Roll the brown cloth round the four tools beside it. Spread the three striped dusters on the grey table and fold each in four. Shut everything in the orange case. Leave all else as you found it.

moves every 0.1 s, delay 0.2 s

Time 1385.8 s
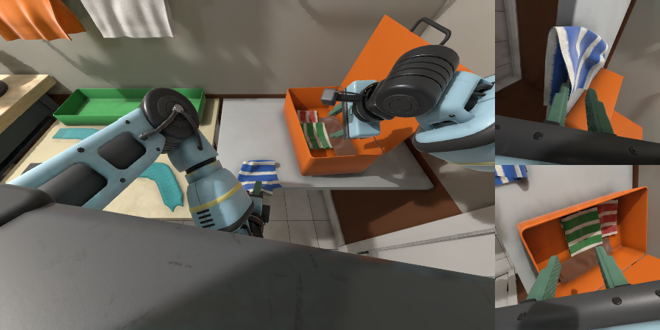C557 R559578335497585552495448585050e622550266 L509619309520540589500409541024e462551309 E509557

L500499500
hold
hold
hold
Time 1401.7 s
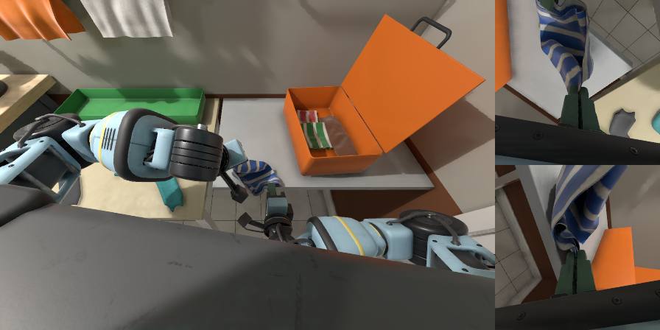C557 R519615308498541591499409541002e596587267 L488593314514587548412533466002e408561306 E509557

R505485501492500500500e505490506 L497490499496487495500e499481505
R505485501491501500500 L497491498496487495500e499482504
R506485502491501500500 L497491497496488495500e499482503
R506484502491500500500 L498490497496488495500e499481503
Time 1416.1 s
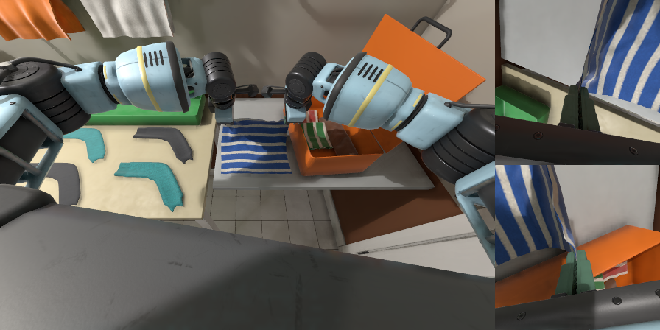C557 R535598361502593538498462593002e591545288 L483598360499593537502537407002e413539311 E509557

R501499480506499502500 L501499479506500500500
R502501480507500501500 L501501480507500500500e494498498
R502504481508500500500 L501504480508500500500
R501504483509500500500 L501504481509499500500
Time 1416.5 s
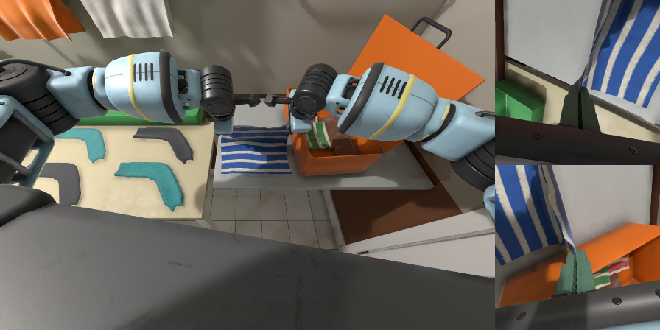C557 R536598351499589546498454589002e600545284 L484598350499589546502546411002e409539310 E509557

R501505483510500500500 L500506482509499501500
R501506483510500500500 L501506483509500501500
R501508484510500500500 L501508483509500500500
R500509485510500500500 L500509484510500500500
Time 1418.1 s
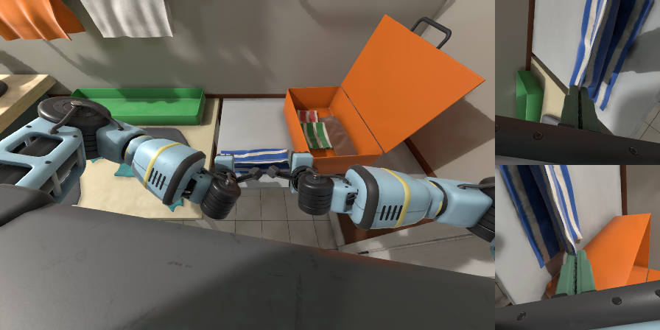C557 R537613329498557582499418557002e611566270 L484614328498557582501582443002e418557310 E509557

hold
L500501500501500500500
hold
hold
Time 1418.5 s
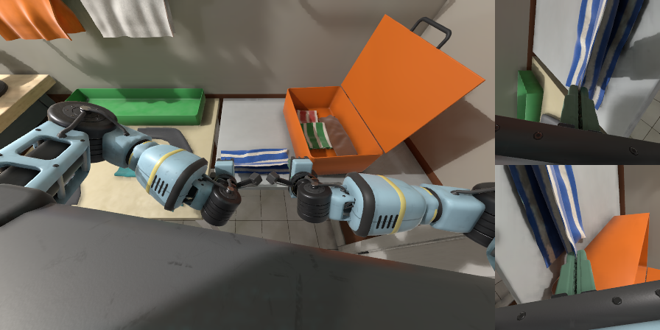C557 R537615328498555583499417555002e611567270 L484615327498556583502583444002e419558310 E509557

hold
R500497501499500500500 L500497501499500500500
R500493503497500500500e500490505 L500493503497500500500
R500488506495500500500 L500488505495500500500
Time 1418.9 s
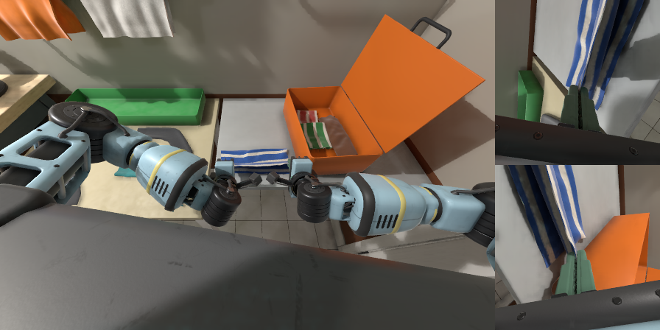C557 R537614328498556583499417556002e611567270 L484614327498556583502583444002e419558310 E509557

R499485508493500500500 L500485507493500500500
R499481509491500500500 L499481510492500500500
R499480510491500500500 L499480510491500500500e490478501
R500481511490500500500 L500480512491500500500
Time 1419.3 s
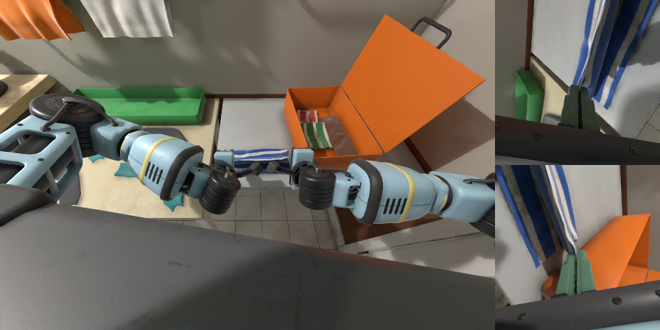C557 R536608331498564577499423564002e611560273 L484608330498564577501577436002e415552310 E509557

R500482513489500500500 L500482514490500500500
R499484515489500500500 L499484516489500500500
R498487517489500500500e492481511 L499487517489500500500
R499489519488500500500 L499488519488500499500
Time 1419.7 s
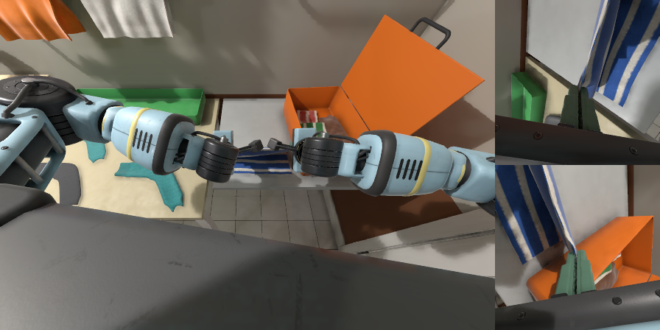C557 R536600337499574567498433574002e609552277 L484601336498574567501567426002e411544310 E509557

R499489520488500500500 L499489520488500499500
R499489520488499500500 L499489521489500500500
R499491519489499500500 L499491520489500500500
R499494519490500500500 L500494520490500499500e503491501
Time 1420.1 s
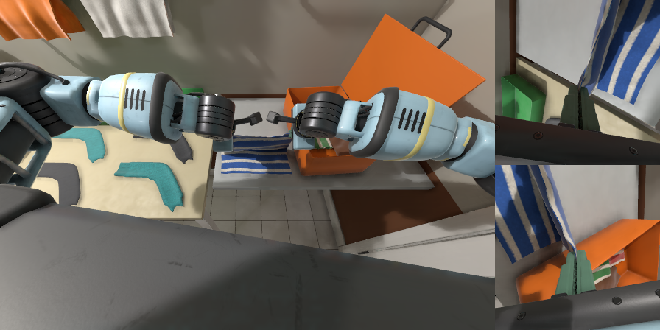C557 R536595346499585553498447585002e604545282 L484595344498585553502553415002e409539310 E509557

R499498520491500500500 L500497521491500499500
R499500521492500500500 L500500521492500500500
R499503520493500500500 L500502521493500500500
R499503520493500500500 L500503522494500500500
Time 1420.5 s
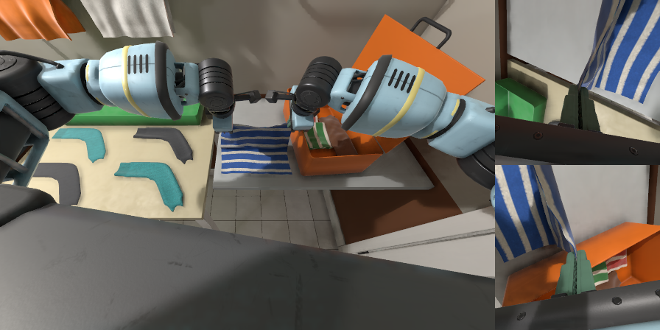C557 R535594355499591541497459591002e597543286 L483594353499591540502540409002e411537311 E509557

R500504520493500500500 L499503522494500499500
R500505520494500500500 L499504520495500499500
R500507518496500499500 L499506518496500500500
R499508516498501498500 L500508516
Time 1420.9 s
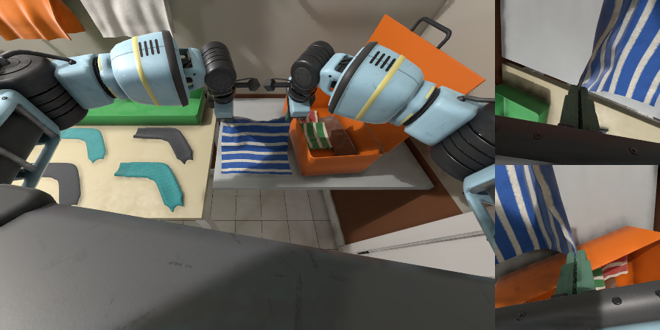C557 R535595364499595531498469595002e587543290 L483595363500595532502532405002e415538312 E509557

R499509514 L500509515499500500500
R500510514500501498500 L500509515
R500510513 L500509514
R499509512500500498500 L499509513
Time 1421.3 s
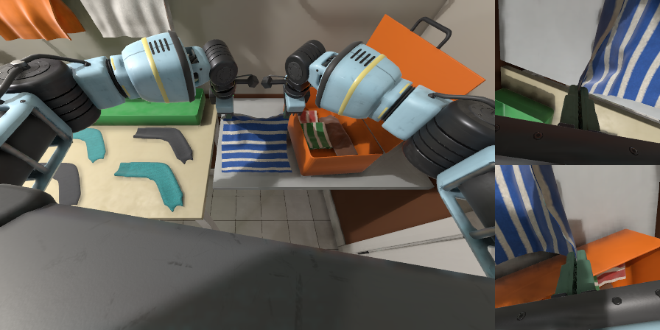C557 R535599371502596529498471596002e578544292 L483599370499596529502529404002e419540313 E509557

R500509511 L499509511
R500507508 L500506508
R500504505500501499500 L500504506
R500501503
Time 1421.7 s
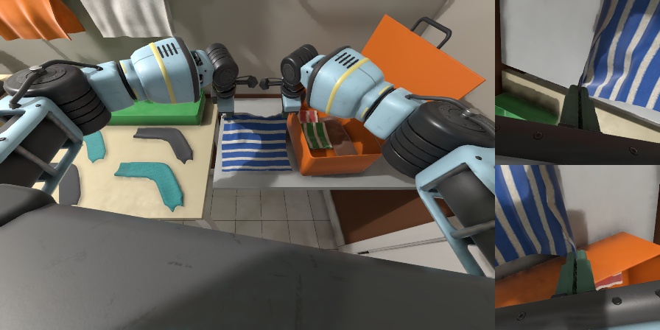C557 R535603376503596529497471596002e571546293 L483603374499596530502530405002e422542313 E509557

R500500501
hold
hold
hold
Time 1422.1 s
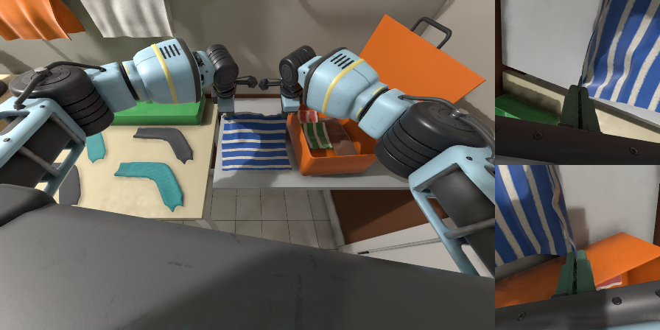C557 R535603376504595529498471596002e570546293 L483603375499595530502530405002e422543313 E509557

hold
R500500498501500501500 L500500498
R501500496502499501500 L501500495501500500500e496496499
R502500492504499502500 L501500490503500500500
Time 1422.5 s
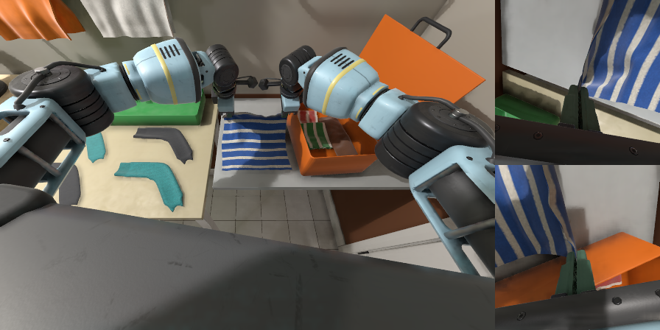C557 R535603376504595530498470595002e571546293 L483603375499595530502530405002e422543313 E509557

R502499488505499503500e531498494 L501500487505500500500
R503500485506499503500 L500501485506500501500
R502499484506499502500 L501500484506500501500
R502501483506500501500 L501500483506500500500
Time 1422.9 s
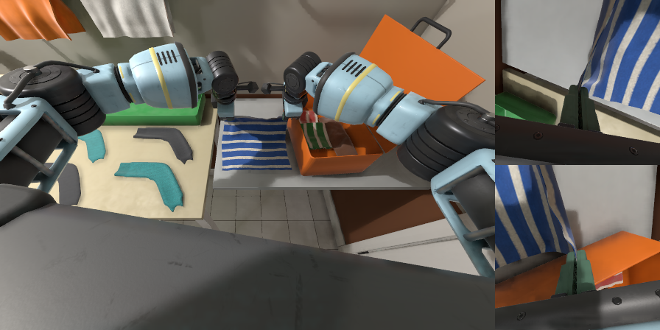C557 R536603371500593537498463593002e583546291 L483603370499593536502536407002e418542312 E509557

R502501483507500500500 L501501482507500500500
R502501483508500500500 L500502481507500500500
R501502483508500500500 L501502481508500500500
R501503483509500500500 L500503482509500500500
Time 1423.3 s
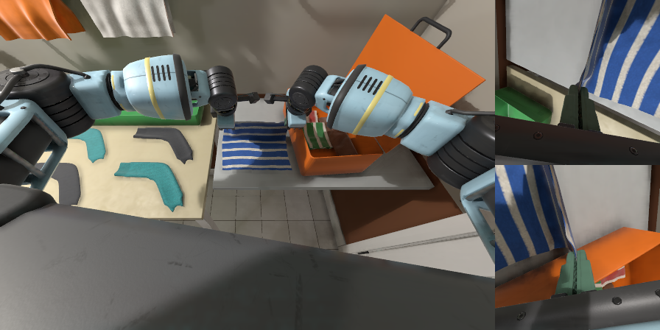C557 R536604363499589546498454589002e594547287 L484604362499589546502546411002e413542311 E509557

R501503482509500500500 L501504482509500501500
R501504483509500500500 L501504483509500501500e497502499
R501504484509500500500 L500504483509500500500e498502499
R501504484509500500500 L500505484509500500500
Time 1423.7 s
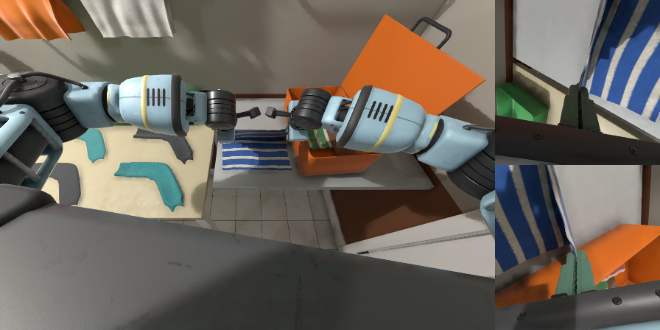C557 R537605355499582557498443582002e601550283 L484605354498582557502557418002e411544310 E509557

R501506484509500500500 L500506484508500501500
R500507485509500500500 L500506484508500501500
R500507486508500500500 L500507485508500500500
R500507486508500500500 L500508486508500500500
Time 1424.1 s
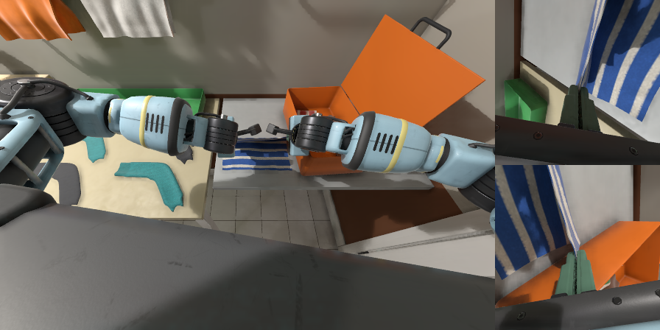C557 R537607348498574567498432574002e606554279 L484607347498574567501567426002e411547310 E509557

R501507486508500500500 L500507486508500500500
R501507487507500500500 L501507486507500500500
R501507488506500500500 L501507487506500501500
R501507489505501500500 L500507489505500501500
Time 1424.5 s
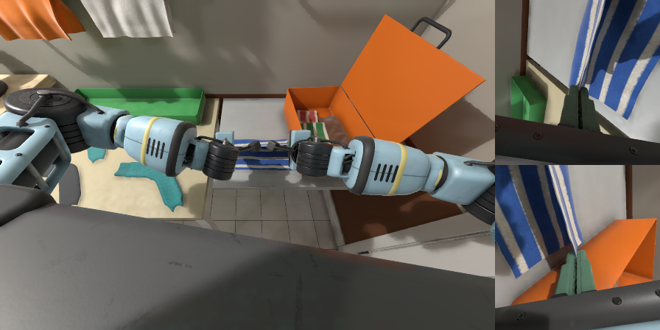C557 R537610342498566575498425566002e609559275 L484610341499566575501575434002e412551310 E509557

R500507489505501500500 L500507489505500500500
R500507490505500500500 L500507489504500500500
R500507489504500500500 L500507489504500500500
R501506490504500500500 L500506490504500500500e507505500
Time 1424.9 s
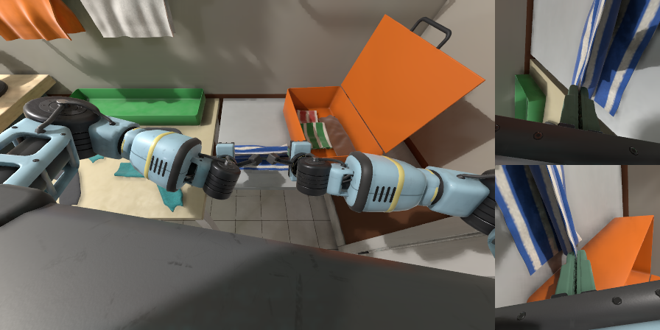C557 R537613337498560580499420560002e610563273 L484613336498561579501579439002e415556309 E509557

R501506491504500500500 L500506491504500500500
R500504493503500500500 L500504493
R500503495 L500503495501500501500
R500501498501500500500 L500501498501500500500
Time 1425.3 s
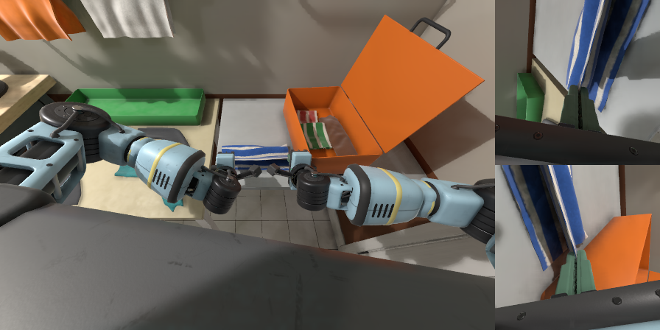C557 R537616333498556583499417556002e610567270 L484616332498557582501582443002e417558309 E509557

hold
hold
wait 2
R500496502499500500500 L500496502499500500500
R500492504497500500500e500489506 L500492504497500500500
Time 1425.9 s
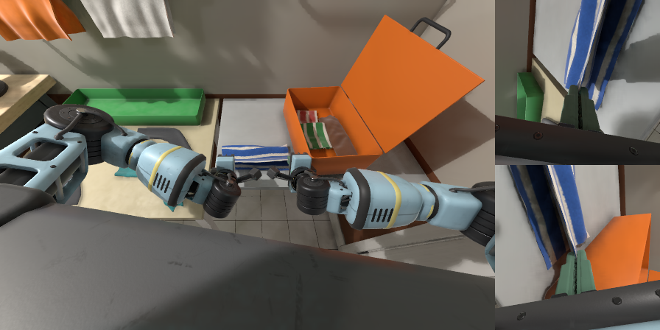C557 R537616332498556583499417556002e611567270 L484616331499556583501583444002e417559309 E509557

R500486507494500500500 L500486507494499500500
R499481509491500499500 L500482509492499500500
R499478511490500499500 L499478511491500500500
R499478512490501500500 L499478512490500500500
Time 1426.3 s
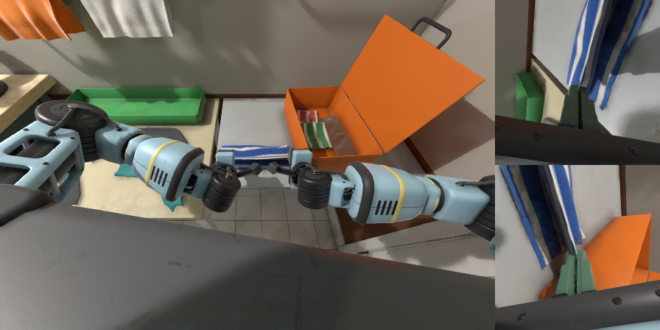C557 R537612335498561579499421561002e611561273 L484611333498561579501579439002e415554310 E509557

R499480515489501500500 L499480515489500500500e491478501
R499483517488500500500 L500483518488500500500e492479501
R499485520487500500500 L500484520487500499500e493482500
R499486521486500500500 L499486521487500499500e494486499
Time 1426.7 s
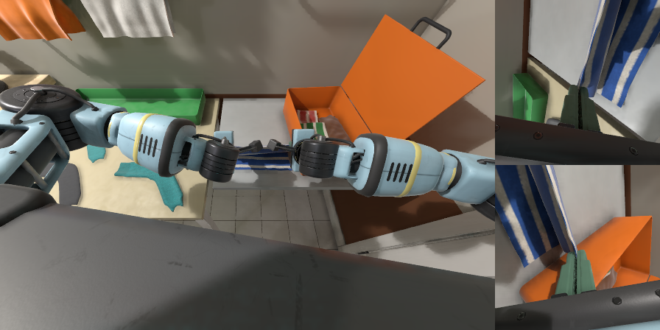C557 R537603341499572569498431572002e608552278 L484602339498572569501569428002e411545310 E509557

R498488521487500500500 L499488522488500500500e498488500
R498490521488500500500 L499490523488500500500e501489501
R499495522489500500500 L499494523489500499500
R499497523490500500500e481491511 L499497524491500499500
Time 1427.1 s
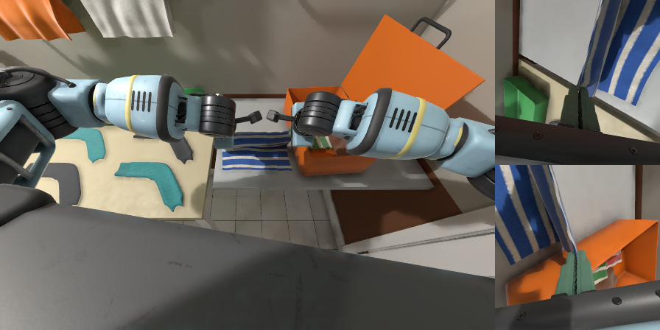C557 R536597350500584554498446584002e602546283 L484597349498584554502554416002e410540310 E509557

R499501523491500501500e479494511 L499500524492500500500
R499502524492500500500 L499502525492500500500
R499505523493500500500 L500504524493500500500
R499506522495500499500 L499506522495500500500
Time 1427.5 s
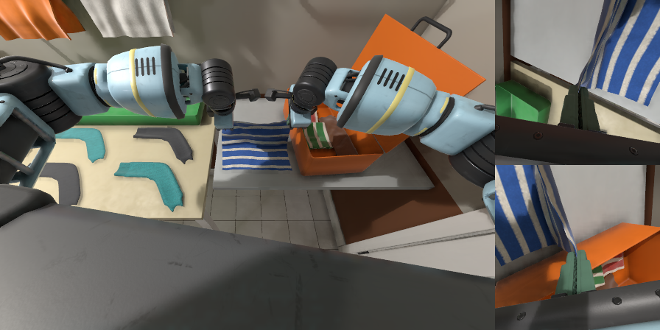C557 R536596360499591541498459591002e592543288 L483596359498591542502542409002e413539311 E509557

R500508519497500499500 L499507520497500500500
R499509517499500498500 L500509518
R500511517500501498500 L500511517
R500512516500501498500 L499511517
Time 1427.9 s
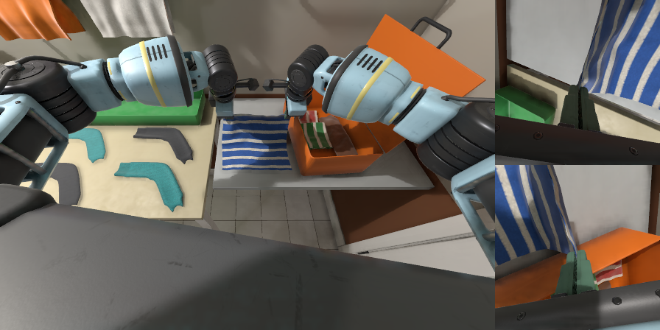C557 R536599370501594535498465594002e582544291 L483599369499594535502535406002e418541312 E509557

R500512515501501497500 L499511516
R500512513501501497500 L500511514501500500500
R500512511502502496500 L500512512503500500500
R499512510503502496500 L499512511503500500500
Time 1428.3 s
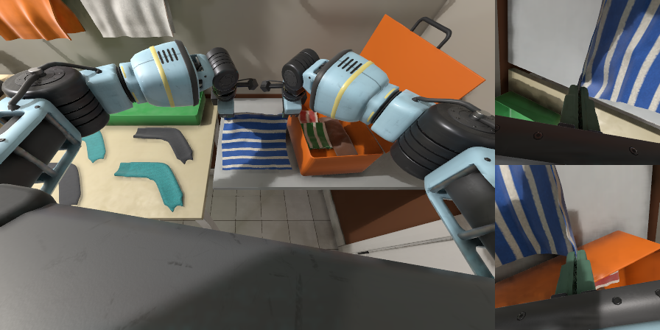C557 R536604377505593536498464593002e573547293 L483604376498594535502535406002e422544313 E509557

R499512510504502495500 L500512509503500500500
R500512509504502495500 L500512508503500500500e503503500
R500512507503502496500 L500512507503500500500
R500510505503502497500 L500510507503500500500
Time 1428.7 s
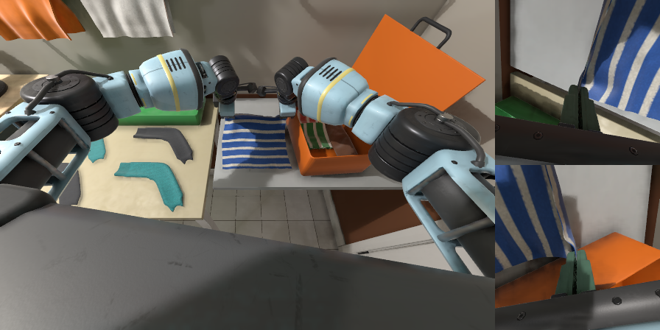C557 R535609381512591540498460592002e565549293 L483609380498592539502539408002e424546313 E509557

R500509505503501497500 L499510505503500500500
R500509504502501497500 L500508504
R500507502501501497500 L500507502502500500500
R500504501501501498500 L500505502
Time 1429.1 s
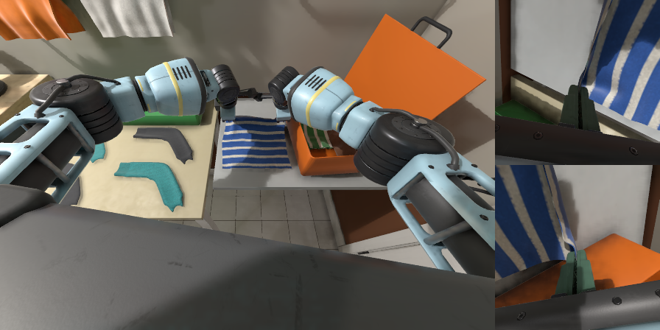C557 R536613384517589543498457590002e560552293 L483613383499590543502543410002e425548313 E509557

hold
hold
R500500500
hold
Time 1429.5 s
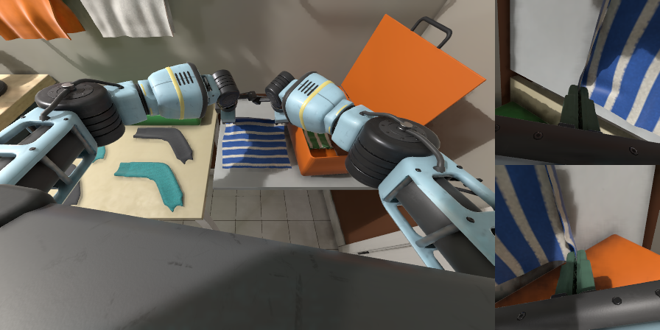C557 R535615384519588544498456590002e558552293 L483615383498590544502544410002e425549313 E509557

hold
R500499499 L500498498
R500497497 L500496496
R500493494500499501500 L500494494
R500491492500499502500 L500492491
R500490490501499502500e524491500 L500491489
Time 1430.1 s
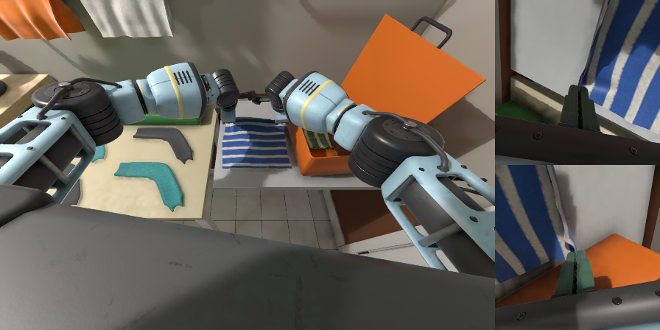C557 R535614383519588544498456590002e562551293 L483613382499590544502544410002e424548313 E509557

R500491488501499502500 L500491487501500499500
R501492487501499503500 L500492486
R501493486501499503500 L501493485501500500500
R501493486502498502500 L501493485502501501500
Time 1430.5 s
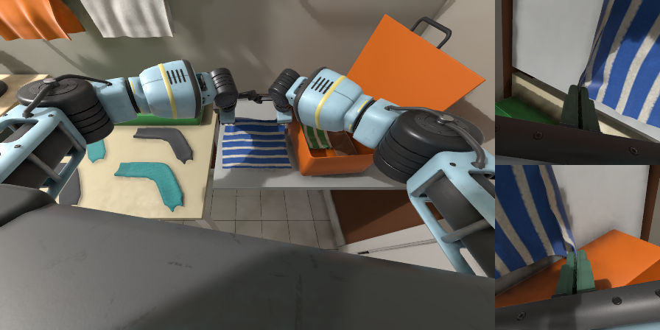C557 R535610378515588545498455589002e573548293 L483610376499589545503545411002e419546312 E509557

R501494485503498502500 L501495484503500500500
R501496484504499502500 L501497484503500500500
R501497485504499502500 L500498484504500500500
R501498485504499501500 L500498484505500500500e492497498
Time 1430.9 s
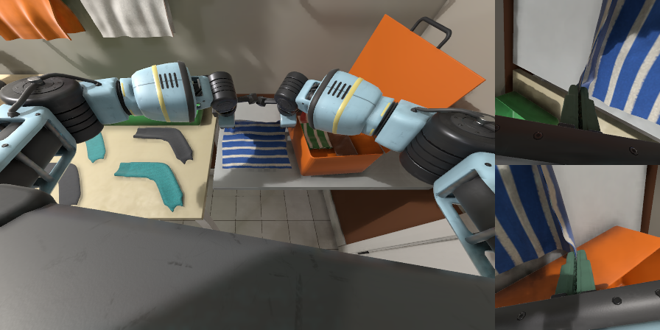C557 R536608371511586549498451587002e583547290 L483607370499587549502549413002e415546311 E509557

R501498485505500501500 L501499483505500500500
R501499484506500501500 L501499484505500500500
R501500484506500501500 L501501484506500501500
R501501485507500500500 L501501484507500501500
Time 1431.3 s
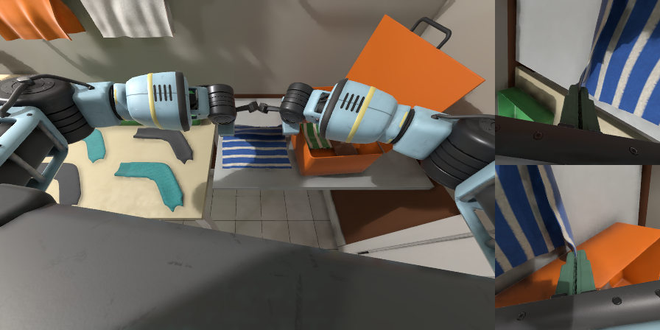C557 R536607364509583555498444583002e591548288 L484607363499583555502555417002e412545310 E509557

R501502485507500500500 L500502484507500500500
R501503485507500500500 L500503485507500500500
R501503485507500500500e511503494 L500503485507500500500
R501503486507500500500e509503495 L500503485507500500500
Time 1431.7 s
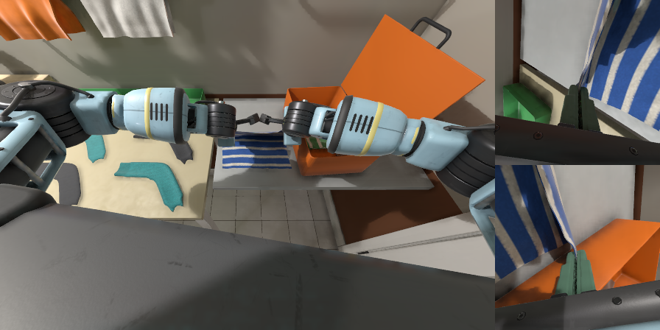C557 R537608357508577564498436577002e597550285 L484607356499577564502564423002e410547310 E509557

R501502487507500500500 L500503486506500500500
R500503487506499500500 L500504487506499501500
R501504489505499500500 L501504488506499501500
R501505490505499501500 L501504489505500500500
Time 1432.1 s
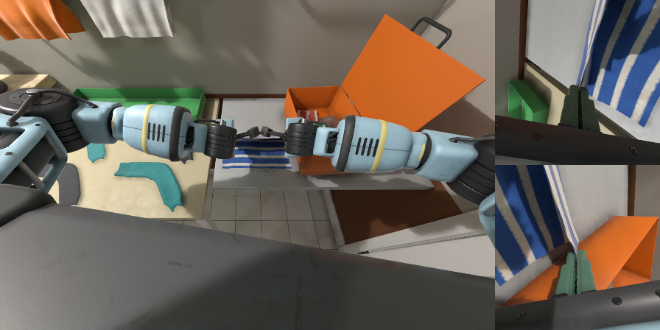C557 R537609351508570571498429571002e601552282 L484609349499571571502571429002e410550309 E509557

R500503490505500501500 L500503490504500500500e501502500
R500502492504500500500 L499502493503500500500
R500502495 L500501496502500500500
L500502498501500500500
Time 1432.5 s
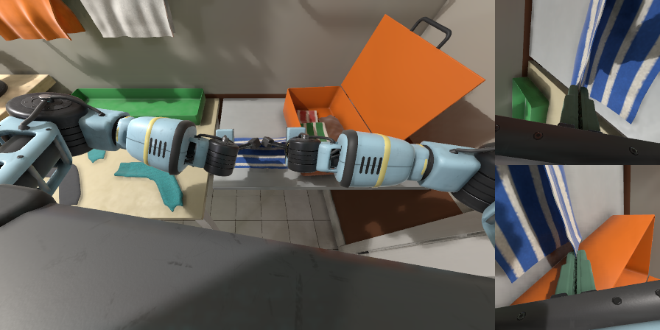C557 R537610346507566575498425566002e603555281 L484610345499566575502575434002e411552309 E509557

L500501499
hold
hold
hold
R500500499501500501500 L500500499
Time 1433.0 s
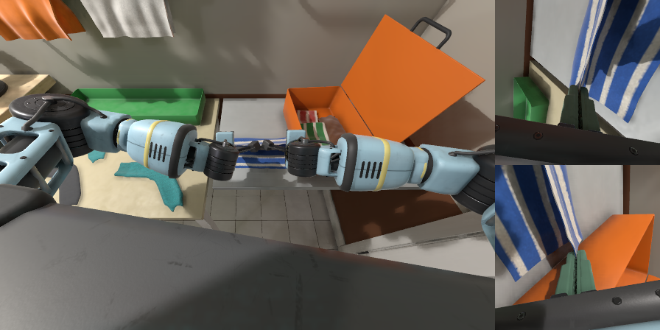C557 R537611346507565575498425566002e603555280 L484610345499565576502576435002e411553309 E509557

R500500497502499501500 L500501497501500500500
R500501493502499501500 L501501493502500500500
R500502491503499501500 L501502491503500501500
R501503489503499501500 L501502489503500501500
R501503489503499501500 L500502489503500500500
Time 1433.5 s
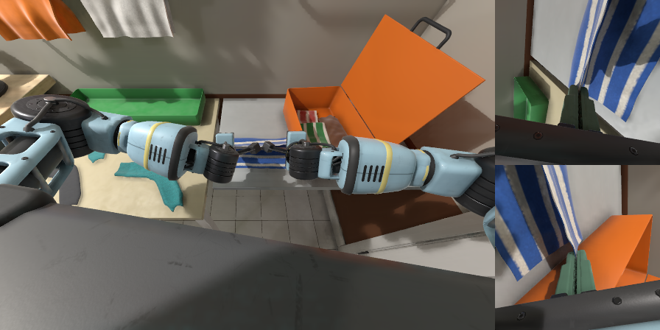C557 R537611344505564577499423564002e605556279 L484611343499564577502577436002e412554309 E509557

R500502489503499501500 L500502489503500500500
R500502489503499501500 L500503489503500500500
R501503490503499501500 L500504490503500500500
R501504491503499501500 L501504491503500500500
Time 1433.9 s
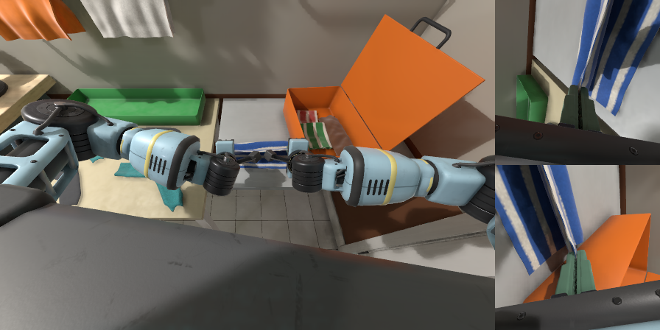C557 R537612339502560580499420560002e607559276 L484612338498560580501580440002e413556309 E509557

R500504491503499501500 L501504491
R500504491502498501500e504501497 L500504491502500500500
R501504492502498501500 L500504491502500501500e505503501
R501503493 L500503492502500500500
